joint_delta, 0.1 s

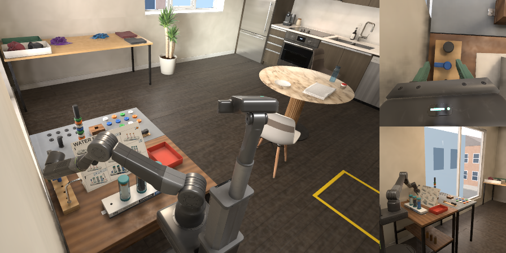R joints -47 74 45 -23 41 50, 684 496 75, 44 10 -89, 21 -98 0, 66. Torso joints 479. Base. Camera -510 480 1141, 66 -50 -56, -55 -83 8

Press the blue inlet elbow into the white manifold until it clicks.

R500512498496491506494
